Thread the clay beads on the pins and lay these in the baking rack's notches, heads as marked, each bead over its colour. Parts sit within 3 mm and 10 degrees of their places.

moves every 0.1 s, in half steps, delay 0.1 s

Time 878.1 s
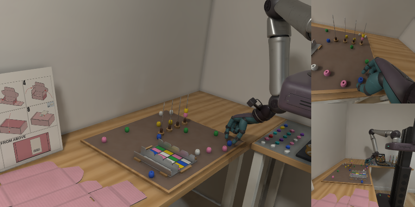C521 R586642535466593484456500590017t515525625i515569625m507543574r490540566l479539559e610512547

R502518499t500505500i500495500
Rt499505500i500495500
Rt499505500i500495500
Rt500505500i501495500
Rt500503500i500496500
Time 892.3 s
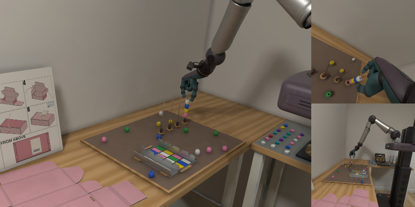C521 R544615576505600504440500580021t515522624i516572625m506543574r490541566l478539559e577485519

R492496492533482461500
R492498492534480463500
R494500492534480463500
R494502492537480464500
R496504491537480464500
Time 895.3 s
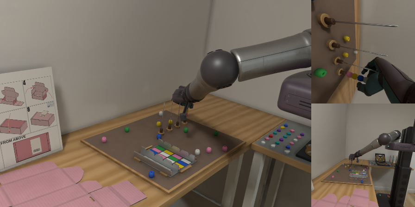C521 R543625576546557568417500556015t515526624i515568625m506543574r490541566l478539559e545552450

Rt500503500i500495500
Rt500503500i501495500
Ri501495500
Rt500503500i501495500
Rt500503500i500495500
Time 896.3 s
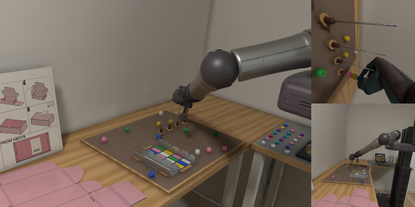C521 R543625576546557568417500556006t515530624i516558625m506544572r490541564l479539558e545552450

R502490499m500500497r500500497l501501498
R503472497499500503500i502487495m500500497l501501498
R504450489494500505500m500500497r500500497l500501498
R507426477483502512500
R507416462471504519500t501514496m500500497r500500497l500500498
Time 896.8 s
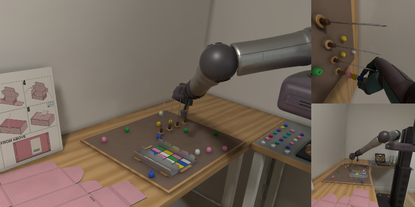C521 R543621576545559567417500556005t515530624i516558625m506544568r490540560l479540554e544547450

R508420448463506525500
R506434436460506529500i502488496m500500497r500501497l500501498
R503452424458506529500
R499466415457504530500m500501498l500501499
R495478406457504532500m500501498r499501499l500501499
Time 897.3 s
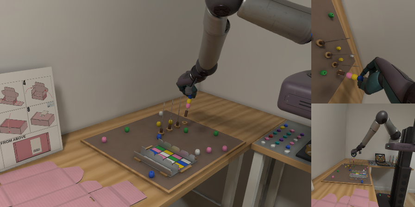C521 R543609564535580549419500559005t515531624i516558625m507544564r490541557l478541552e543507461

R494488402457504532500
R493496396457504532500
R491504392457504532500
R492510390457504532500
R492514388457504532500
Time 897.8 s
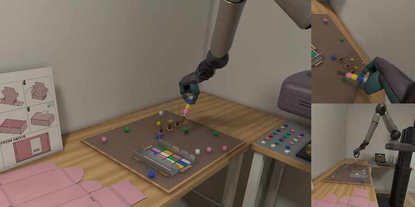C521 R541608543517596523421500561006t515531624i516558625m507545563r490542556l478542551e555482474

R492520390457504532500
R492526390457504532500
R494532393458504534500
R495538395456502535500e506532578
R495546399456502535500e496554580
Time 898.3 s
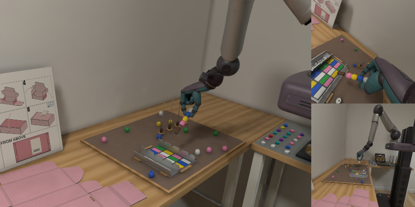C521 R538613520495600495422500563006t515531624i516558625m507545563r490542556l478542551e562476487

R496556403456504535500e489576584
R496568408458504534500
R498576413460504533500t503514496r500501499
R500582421462504532500
R500580432467504528500
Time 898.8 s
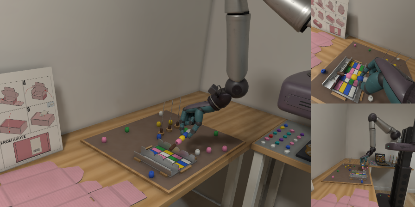C521 R536625500473591468424500564006t515531624i516558625m507545563r490542556l478542551e560491503

R502568451475502522500
R502550471484502514500
R502530486
hold
hold
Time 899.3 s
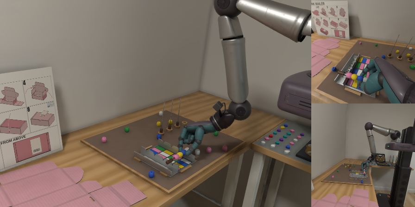C521 R535636492462582457425500566006t515531624i516558625m507545563r490543556l478542551e558512513

hold
hold
R505506502495500504500
R507514506492500508500
R507522506
R504526505
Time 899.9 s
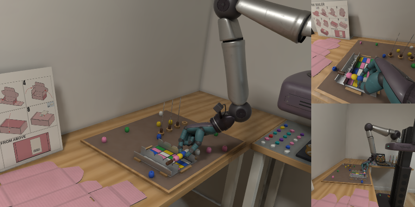C521 R535638492461581455425500566006t515531624i516558625m507545563r490543556l478542551e559515515

R504526500
R503520501
R502514499
hold
R502502499
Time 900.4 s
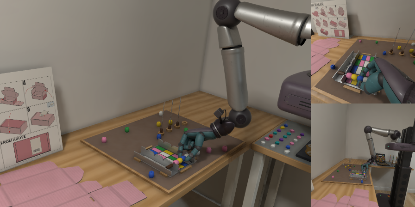C521 R536642493460579454425500566006t515531624i516558625m507545563r490543556l478542551e560520517

hold
hold
R503498501t501507498i501494498
R503496501t499500500i500499500
Rt500498500i500502500
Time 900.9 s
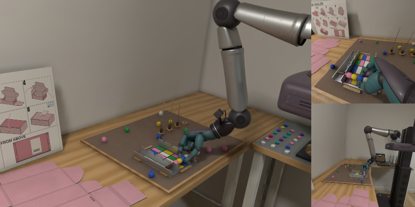C521 R536643493460579454425500566006t516531624i516559625m507545563r490543556l478542551e559521517

R502496499t500496500i499504500
R502492499t500496500i499504500
R502484499
R502470499503500497500t500501500i500504500m500499505r500499504l501498503e493464484
R502460499506500495500t500501500m500499504r500499503l500499503e489448476
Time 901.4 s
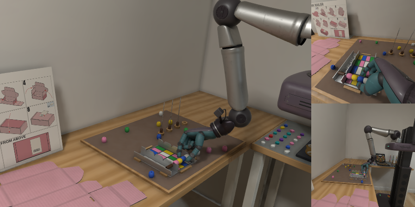C521 R536641493460579454425500566013t515526624i515563626m507545563r490543556l478542551e560520517

R502462499508500494500m500499508r500498507l500499504e492450477
R502470499505500496500m500500504r500499504l500499502e499462487
R502482499m500501504l501498504
Rm500500502r500500502
Rm500500502r500500502l501499504
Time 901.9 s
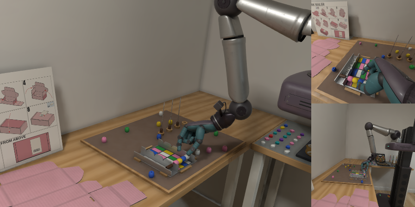C521 R536635493462582457425500566013t515527624i516566626m507544571r490541562l478539557e559512513

Rm500500502r500500502l500500502
Rm500500502r500500502
Rr500500502
R502498499t500494500i500506500
R498498495502496499500t500493500i500507500
R488496488504490498500t500494500i499506500
R473494475506480495500
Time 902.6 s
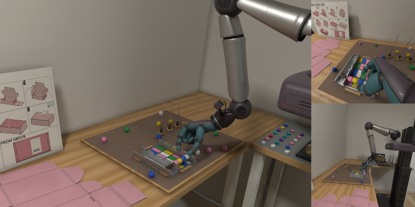C521 R535635492462582457424500566019t515523624i516571626m507544574r490540566l478539559e559511513

R459494461508472494500
R444492448512464492500
R435492442512460492500
R431492439515458493500
R431494439515456493500e475474434
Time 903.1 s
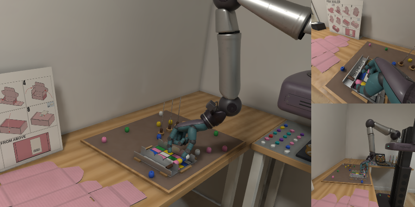C521 R527634485474586456414500550023t515520624i515573626m507544574r490540566l478539559e555506505

R432500441515456495500e477482438
R434506444514456496500e477494444
R440514448514458496500e480506456
R447520454512460497500e482514464
R458522464511468500500e485520476
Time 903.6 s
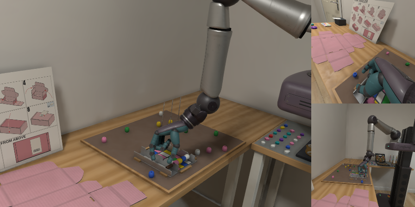C521 R514635473490591459403500522023t515520624i515573626m507544574r490540566l478539559e550502493

R472518475509476500500
R485512487
hold
hold
hold
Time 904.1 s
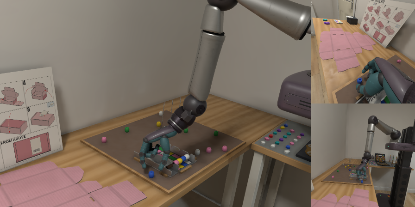C521 R508639469497593463400500507023t515520624i515573626m507544574r490540566l478539559e548505490

R502498499
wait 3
R502512499t500505500i500494500
R500526500
R502532499t500505500i500494500
R502528499t500504500i500494500
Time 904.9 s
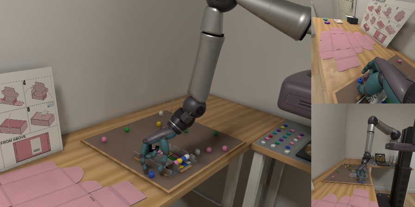C521 R508641468497593463400500507018t515523624i515569626m507544574r490540566l478539559e548507490

Rt500504500i501494500
R503508501i501493500
Rt500504500i501493500
Rt500504500i501494500
Rt500501500i500495500
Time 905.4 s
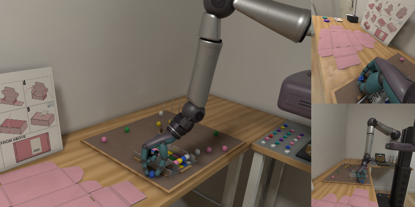C521 R508644468497593463400500507009t515529624i516560626m507544574r490540566l478539559e547511490

Rt500505499i501493498r500500499
R502498499t501511497i502488495m500500497r500500497l501501498
R502496499t501517495i502485493
R503492501i502486494m500500497r500500497l501501497
R504478509500502500500t501517495i502485495m500500497r500500497
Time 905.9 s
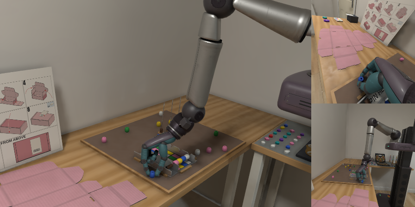C521 R508644468497593463400500507006t515529624i516557625m507544571r490540564l479540558e547511490

R509462520500506500500m500500497l500500498
R515442544500512500500m500500497r500500497l500500498
R522426569500518500500
R528418593500524500500t502516495i503485494m500500497r500501497l500501498
R533414608500528500500e552420543
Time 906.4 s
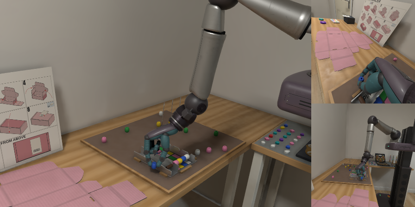C521 R509637474495593463401500512005t515530624i516557626m507544568r490540560l479540554e550503493

R534416616500530500500m500500497r500501497l500501498e556422543
R536418620500532500500e561426543
R537422622500532500500m500501498r500501498l500501498e563430544
R537426623500532500500e564436541
R538430625500532500500t503511497i501490496r499501499e565442539
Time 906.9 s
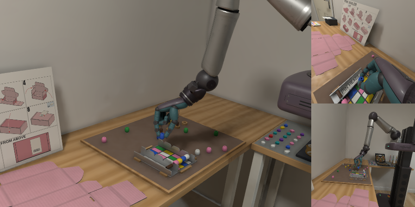C521 R515621496488593465405500532005t514531624i517556626m507544564r490542557l478541552e561487501

R539434627500532500500t503507499i500494498e567446538
R542438628500534500500r500501500e566454536
R543442630500534500500r500500501l501499501e566460534
R542448633500534500500t501508498m500500501e561470534
R542456634500532500500e559476535
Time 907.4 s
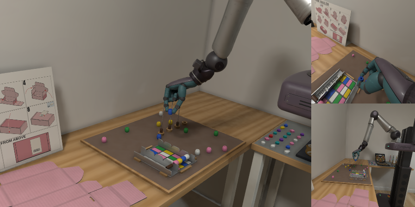C521 R522608521480593468415500552006t516530625i516558626m507545563r490543556l478542551e574477509

R543462636500532500500e554484537
R544468638500532500500i501491497e549492537
R543476636500532500500t500508497m500500499
R542488633500532500500t500509497r500501499l500501499
R536508615500530500500
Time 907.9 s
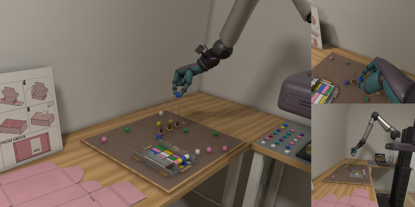C521 R530601549474593473428500570006t516530624i516558626m507545564r490542557l479541552e585473516

R530524596500526500500i502490497
R520536565t500510498
R513536540502510499500
R508526518
Rt501511497i501489496
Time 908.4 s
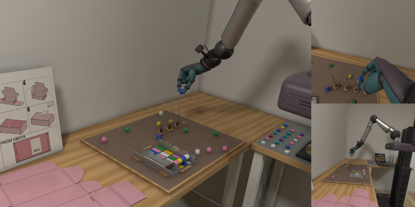C521 R535605567470593477440501580006t516530624i516557626m507545563r490543556l478542551e587479523

R504504500501502502500
hold
Rt501512497
R502500499500500500500i502488496
Rt501512496
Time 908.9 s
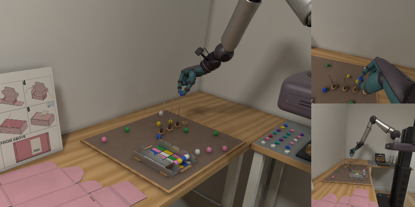C521 R535607568470593478441500581006t515531624i516557626m507545563r490543556l478542551e587481524

Rt501513496
Ri502487495
R499498498
R497498499t501513496i502486495
R497504499
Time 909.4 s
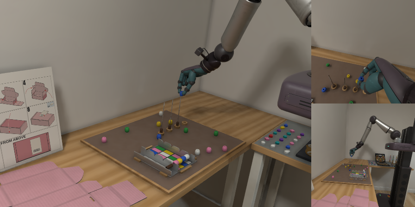C521 R535607568470593478441500581005t516531624i516557626m507545563r490543556l478542551e587481524

R500510500t501514496
R502516499
R502520499i503485494
R502534499t501515495
R502552499
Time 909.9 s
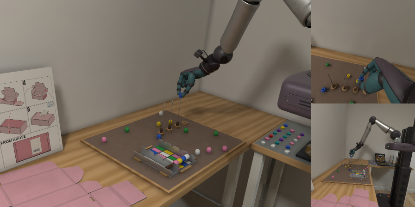C521 R535609568470593478441500581005t515531624i516557626m507545563r490543556l478542551e586483525

R502574499
R503592497
R501602497e463590521
R503604497e464592518
R503590497
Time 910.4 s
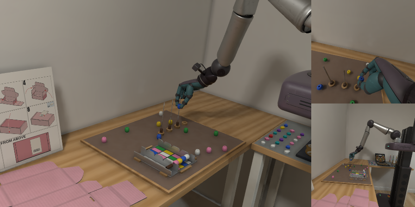C521 R534624568470593478441500581005t515531624i517557625m507545563r490543556l478542551e581494529

R503570497
R503546497
hold
hold
Rt503515495
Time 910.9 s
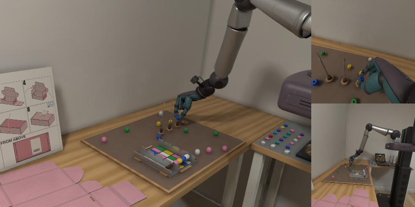C521 R535635568470593478441500581004t515531624i517557625m507545563r490543556l478542551e578505531

hold
hold
R502498499t501508498i501492497
R502496499t499500500i500499500
Rt499498500i500502500
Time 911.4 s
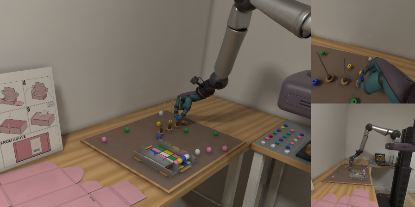C521 R535635568470593478441500581005t516531624i517557626m507545563r490543556l478542551e577506531

Rt500496500i500504500
R507496506t500490500i499513499m500500502r500499502l500499501
R514492516t500487500i498516499m500501504r500500504l501498505
R517488538t500493500i499512500m499500506r500499504l500499503
R516486561t500498500i499505500m499500506r500497504l501498505
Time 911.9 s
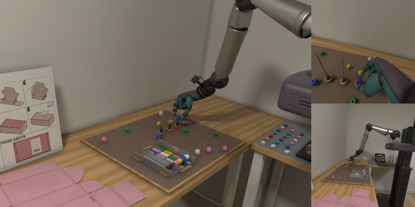C521 R536634569470593478441500581024t515520624i516571625m507545566r490542559l478541554e578505531

R496490580m500499505r500498504l500499504
R472496594m500499504r500498504
R444506595i500499500m500500502r500500502e506558517
R425514592m500499502r500500502l501500501
R418520582l501500501
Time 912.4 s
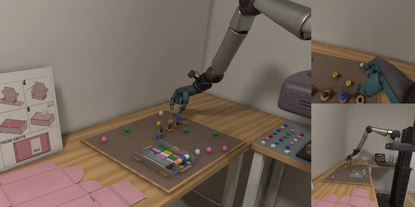C521 R531634586470593477441500580024t515520624i515574625m506544573r490540564l478539558e584510536

R423524572r500500502
R440522553m500500501
R458518534
R477510517
hold
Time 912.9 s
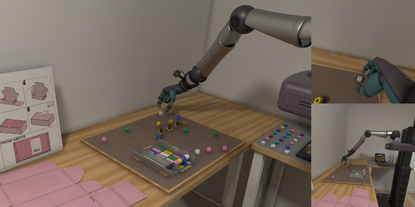C521 R519638598470593477441500580024t515520624i515573625m506543574r490540566l479539559e579526535

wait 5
R501498497
hold
hold
R499512498t500504500i500496500
R499526498
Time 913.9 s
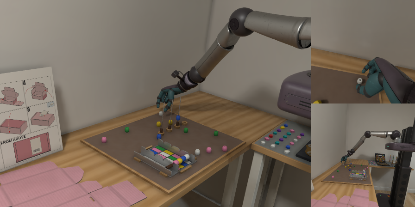C521 R517639598470593478441500581024t515520624i515573625m506543574r490540566l479539559e578528535

R501532497t500504500i500496500
R503528497t500504500i500496500
R502516499i500496500
Rt500503500i500496500
Rt500503500i500496500
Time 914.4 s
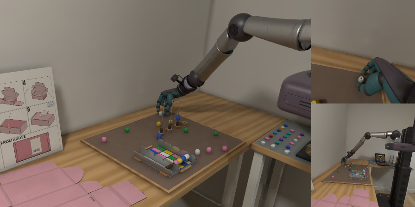C521 R517644598470593478441500581015t515525624i516567625m506543574r490540566l479539559e578533534

Rt500503500i500496500
Rt500504500i500496500
Rt500504500i500495500
Rt500504500i500495500
Ri500495500
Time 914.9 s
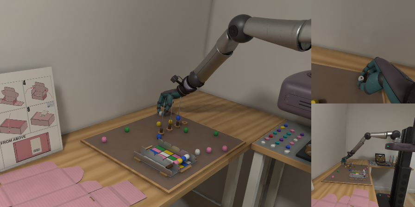C521 R517644598470593478441500581008t515530624i516562625m506543574r490540566l479539559e578534534

Rt500504499i501496498
Rt501510497i502490496m500500497r500500498l500500498
Rt501516495i502486494r500500497
R503490497t501515495m500500497l501500497
R504470494i502486495m500500497r500500497
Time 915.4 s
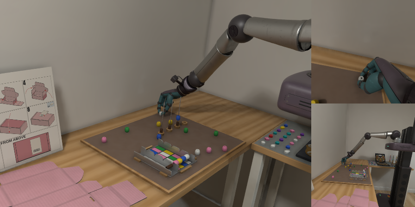C521 R517644598470593478441500581005t515532624i516559625m506544572r490540564l479539558e578534534

R508444488m500500497r500500497l501500498
R515412476m500500497l500500498
R522388462m500500497r500500497l500500498
R530370449
R534366439m500500497r500501497l500501498e524344476
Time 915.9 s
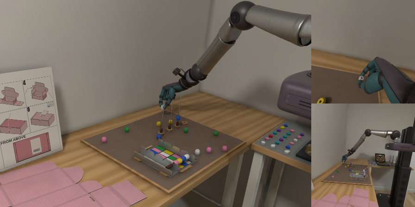C521 R519633596470593478441500581004t515532624i516559625m507544568r490539561l479540555e578519534

R540366432
R543372424m500500497l500501498
R550390416
R553418408m500501498r499501499
R554458406
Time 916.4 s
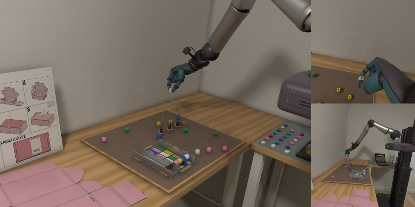C521 R526608583470593479441499581004t515532624i516559625m507544564r490540558l479541552e584489528

R549492414m500501499l500501499
R536518438r500501499
R522528462
hold
Rr500502499
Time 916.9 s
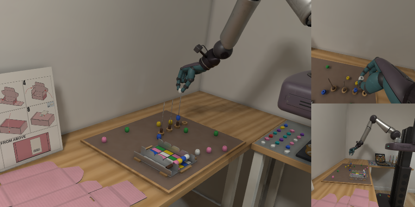C521 R534605568470593478441500581005t515532624i516559625m507545563r490542556l478542551e585480522

hold
hold
hold
R501502497
R501504497
R501506497
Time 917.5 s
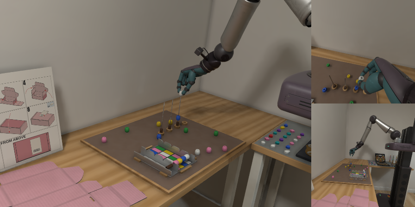C521 R535607567470593478441500581005t515532624i516559625m507545563r490543556l478542551e584481522

R502510499
R502514499
R502518499
R501528497
R501542497
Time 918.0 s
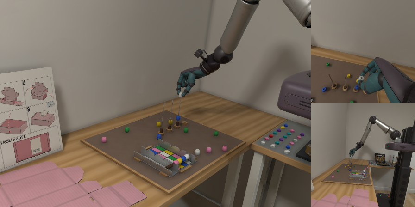C521 R535609567470593478441500581005t515532624i516559625m507545563r490543556l478542551e584483523

R502560499e472552515
R502576499
R502584499
R502584499
R504572498
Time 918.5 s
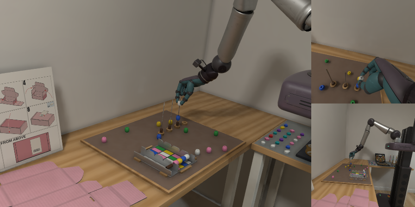C521 R534620567470593478441500581005t515533624i516559625m507545563r490543556l478542551e579492526

R503554497
R503534497
hold
hold
hold
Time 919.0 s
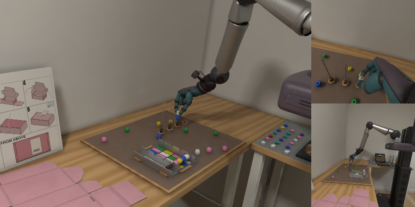C521 R535630567470593478441500581005t515533624i516559625m507545563r490543556l478542551e577501528

hold
R502498499t501510497i502490497
Rt500504499i500496499
Rt500499500i500501500
R504498500t500497500i500503500
R514498502t500495500i500505500
R527500506t500488500i500513500m500498503r500498504l500498504
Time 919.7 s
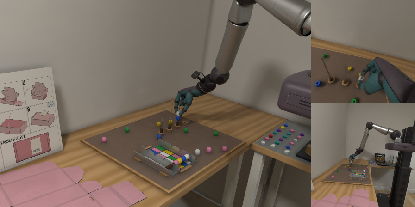C521 R535630567470593478441500581008t515530624i516562625m507545563r490543556l478542551e577501528

R553502507t500490500m500499503l500499503
R579506504t500494500i500508500m500499508r500498507l501498506
R604510493m500499507r500500504e529504522
R619514478m499500506r500500504l500500503
R624522460m499500504r500500502l500500502
